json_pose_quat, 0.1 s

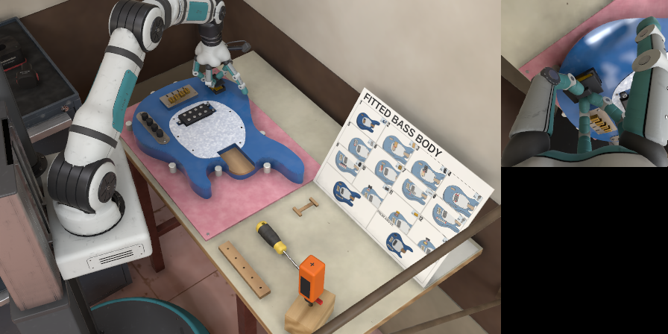R 489 501 71, -1 0 -100, -93 -37 1, 10, tips 0 -16 132, 102 -33 138, 7 10 132, -7 9 133, -102 -34 137. Base. Camera 119 -972 1354, 21 64 -74, 94 -33 -2
{"arm": {"position": [0.489, 0.501, 0.071], "rotation": [0.002, 0.829, -0.559, -0.004], "gripper": 0.010, "thumb": [0.000, -0.016, 0.132], "index": [0.102, -0.033, 0.138], "middle": [0.007, 0.010, 0.132], "ring": [-0.007, 0.009, 0.133], "little": [-0.102, -0.034, 0.137]}, "base": [0.000, 0.000, 0.000]}

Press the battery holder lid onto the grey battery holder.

{"arm": {"position": [0.490, 0.501, 0.060], "rotation": [0.011, 0.826, -0.563, -0.020], "gripper": 0.000, "thumb": [0.000, -0.013, 0.131], "middle": [0.006, 0.009, 0.131], "ring": [-0.006, 0.008, 0.131], "little": [-0.101, -0.033, 0.138]}}
